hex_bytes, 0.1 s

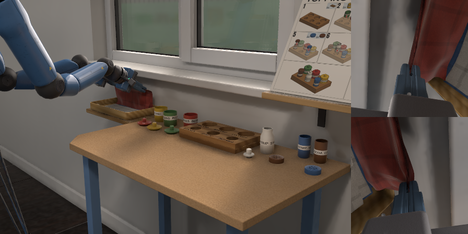R -151 337 1804, 62 52 59, 38 -85 36, 2. L -281 336 1941, 62 52 59, -38 85 -36, 2. Base. Camera 447, 0 25 97, 100 1 0

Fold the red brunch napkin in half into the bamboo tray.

8037B57F4834801803F747FD84D7EC7CF800801F78800800800
